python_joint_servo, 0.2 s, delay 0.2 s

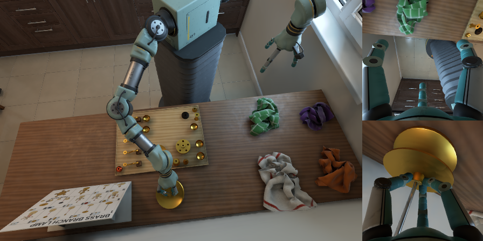R joints 49 64 -67 72 -140 52 122, 567 -592 57, 48 -24 -84, 44 90 0, 13, tips 0 -31 146, 5 3 146, -6 4 146. L joints 110 29 -88 99 -112 121 -59, 471 113 396, 0 0 -100, 0 -100 0, 142, tips 0 82 147, 71 -41 147, -71 -41 147. Torso joints 466. Base. Camera 623 -553 1010, -31 25 -92, 66 75 -2
right.servo_j([0.849, 1.118, -1.169, 1.255, -2.446, 0.912, 2.126])
right.gripper.move(0.013)
right.move_thumb(0.000, -0.031, 0.146)
right.move_index(0.005, 0.003, 0.146)
right.move_middle(-0.006, 0.004, 0.146)
left.servo_j([1.922, 0.504, -1.545, 1.734, -1.962, 2.115, -1.038])
left.gripper.move(0.142)
left.move_thumb(0.000, 0.082, 0.147)
left.move_index(0.071, -0.041, 0.147)
left.move_middle(-0.071, -0.041, 0.147)
torso.move(0.466)
base.move(0.000, 0.000, 0.000)

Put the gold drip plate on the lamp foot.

right.servo_j([0.849, 1.115, -1.169, 1.249, -2.448, 0.912, 2.125])
right.gripper.move(0.026)
right.move_thumb(0.000, -0.043, 0.147)
right.move_index(0.009, 0.005, 0.147)
right.move_middle(-0.009, 0.005, 0.147)
left.servo_j([1.922, 0.503, -1.545, 1.732, -1.962, 2.115, -1.038])
